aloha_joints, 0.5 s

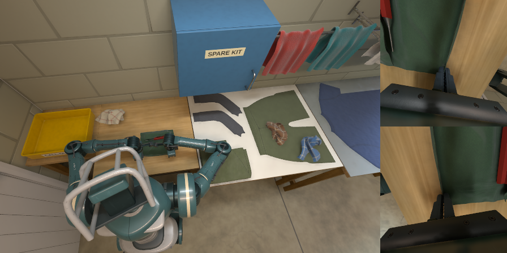R joints 68 43 -77 125 -105 96 162, 347 -137 13, 0 0 -100, 99 13 0, 4. L joints 77 27 -88 119 78 -93 3, 342 57 13, 1 2 -100, -100 -3 -1, 3. Torso joints 323. Base. Camera -56 -201 1080, 49 -6 -87, -9 -100 2
[1.340, 0.476, -1.532, 2.076, 1.354, -1.627, 0.048, 0.02, 1.182, 0.758, -1.351, 2.190, -1.833, 1.684, 2.826, 0.04, 0.323, 0.000, 0.000, 0.000]

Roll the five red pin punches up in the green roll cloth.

[1.358, 0.475, -1.514, 2.071, 1.379, -1.642, 0.042, 0.00, 1.201, 0.758, -1.332, 2.188, -1.805, 1.702, 2.835, 0.00, 0.323, 0.000, 0.000, 0.000]
